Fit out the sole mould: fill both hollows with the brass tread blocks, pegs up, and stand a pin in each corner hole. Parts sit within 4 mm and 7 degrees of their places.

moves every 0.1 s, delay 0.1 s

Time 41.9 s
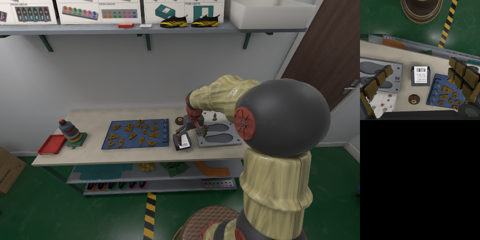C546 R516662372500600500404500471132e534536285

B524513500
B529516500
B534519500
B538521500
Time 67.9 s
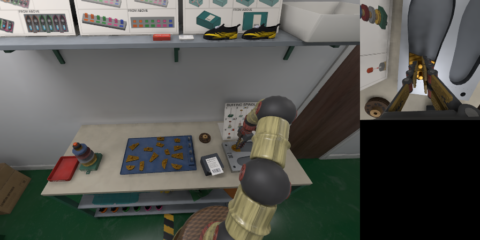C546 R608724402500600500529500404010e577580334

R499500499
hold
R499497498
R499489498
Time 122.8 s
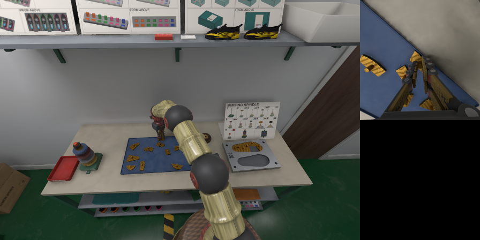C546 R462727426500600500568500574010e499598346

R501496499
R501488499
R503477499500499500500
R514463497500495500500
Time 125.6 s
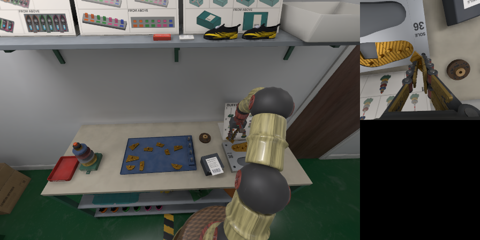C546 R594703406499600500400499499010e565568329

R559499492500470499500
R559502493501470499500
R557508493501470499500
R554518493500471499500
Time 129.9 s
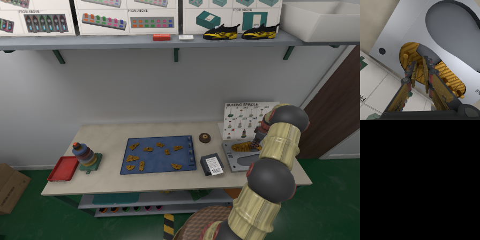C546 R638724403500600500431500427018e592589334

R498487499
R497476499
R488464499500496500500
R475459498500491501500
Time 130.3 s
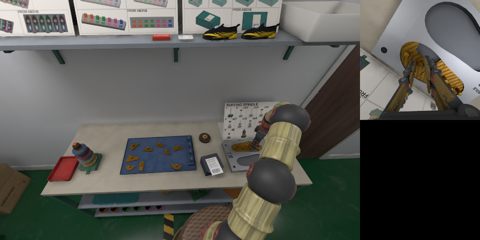C546 R638720403501600500431500427021e590586333

R458467498500485500500
R445481498500481500500
R438493498499478500500
R439496499500478501500
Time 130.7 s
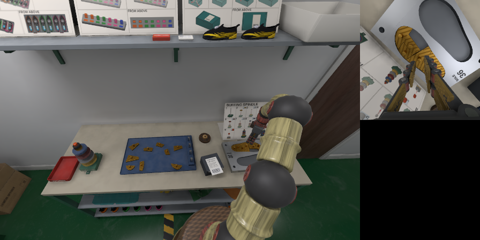C546 R623708403501600500446501416021e581575330

R439499498500477501500
R439498498500477501500
R438498497499477501500
R438498498500478501500
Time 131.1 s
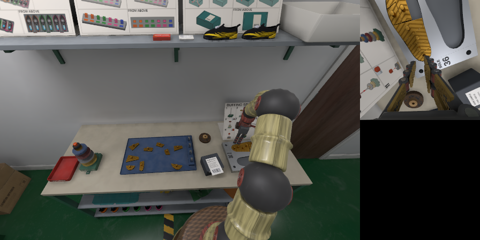C546 R598708403501600500475500403021e568569329

R438498498500478501500
R438498498500478501500
R438498498500477501500
R438498498500477501500
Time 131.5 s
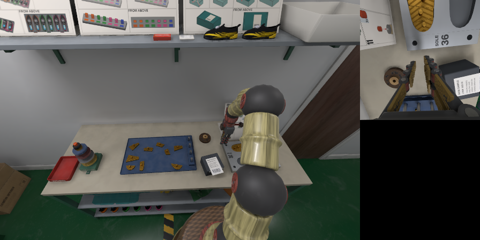C546 R573708403501600500507500400021e556565328

R439498498500478501500
R439498498500478501500
R439498498500477501500
R438499498500477501500
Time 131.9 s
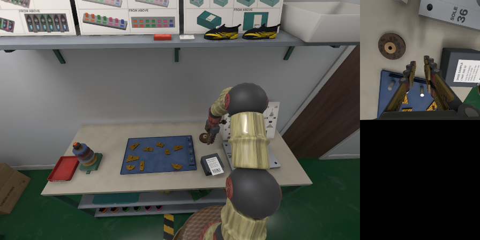C546 R549707402501600500538500407021e544564328

R438499498500478501500
R439498499500478501500
R439498499501478501500
R439498499501477501500
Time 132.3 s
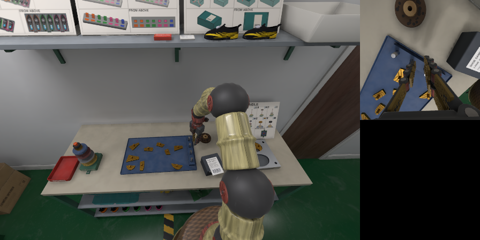C546 R524707402501600500565499424021e532564328

R439499498500477501500
R439498499500477501500
R440499499500478501500
R440498500500478501500
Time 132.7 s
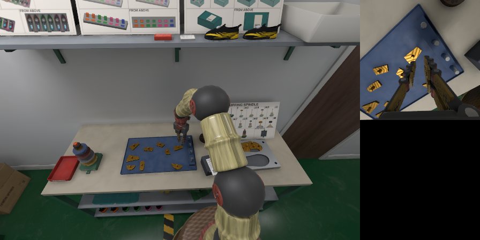C546 R499708402501600500586499449021e519566328

R440499499500478501500
R439499499500477501500
R440502499500477502500
R440507499500478502500
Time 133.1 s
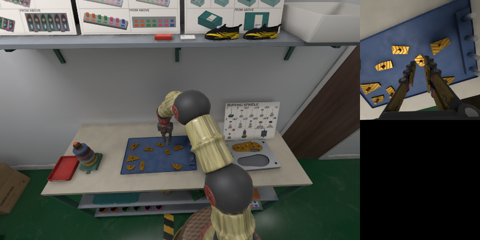C546 R474708402501600500598499478021e507570328

R441519499500478501500
R443529499500479501500
R454527500500483501500
R468517500501488502500
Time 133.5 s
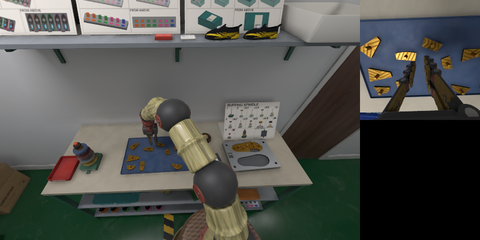C546 R449715402501600499600499510021e493581331

R485506499501494502500
hold
hold
hold
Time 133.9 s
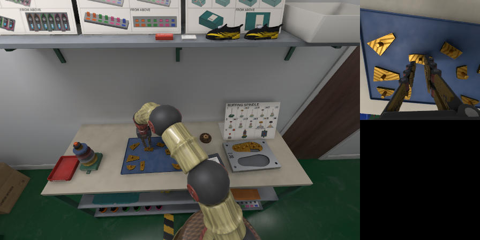C546 R441720401500600500598500521021e489586332

hold
R500499500
R500502500
R501509499
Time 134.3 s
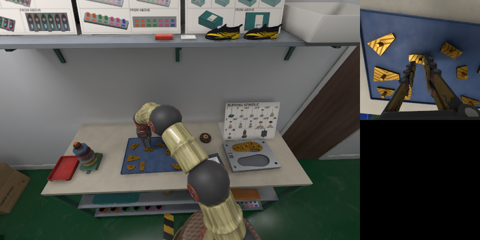C546 R440720402500600500598500521021e488586332

R502515499
R501516499
R501511500500500500486
R501505499
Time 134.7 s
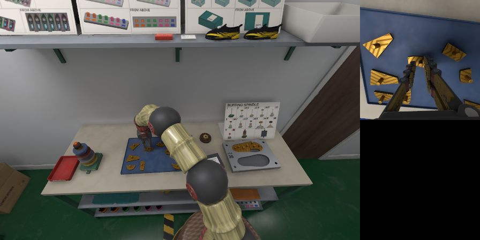C546 R440726402500600500598500521021e487590333

hold
hold
Re497502504
hold
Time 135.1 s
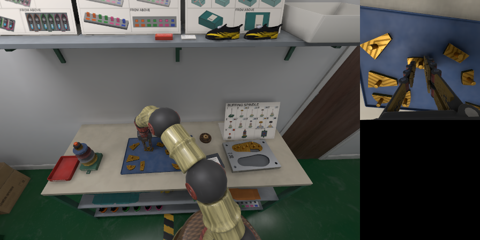C546 R440727402500600500598500521020e487591334

R501493500
R502482499
R510468499500503500500
R523456499500508500500
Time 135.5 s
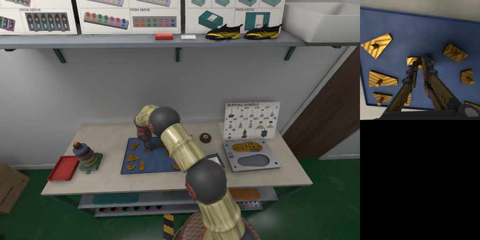C546 R441725401500600500598500521010e488589333

R540452499500515500500
R553454498500521500500
R561465497500525500500
R563480498499527500500
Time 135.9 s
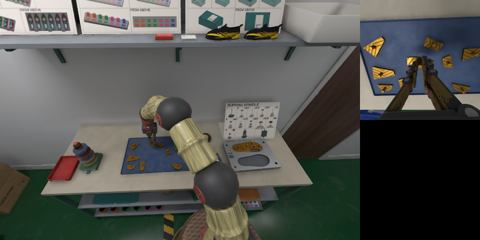C546 R454708401500600501600500502010e498574328

R564493498499528499500
R563498498499528499500
R563498498500528499500
R564498497499528499500
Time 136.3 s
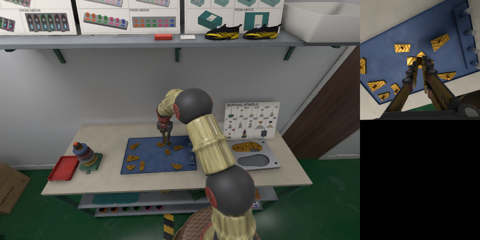C546 R479703401499600500593501464010e511565326

R564498497500528499500
R564498498500528499500
R563498498500528499500
R563498498499527499500
